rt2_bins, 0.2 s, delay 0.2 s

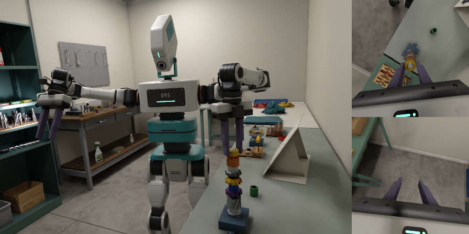R 571 -382 1120, 46 -7 -88, -14 -99 0, 56. L 547 328 1055, 0 0 -100, -51 86 0, 39. Base. Camera 1312 314 1325, -96 -22 -19, -21 98 -7

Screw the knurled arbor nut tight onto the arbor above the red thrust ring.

0 128 128 128 128 128 128 143 128 129 128 128 128 122 254 128 128 128
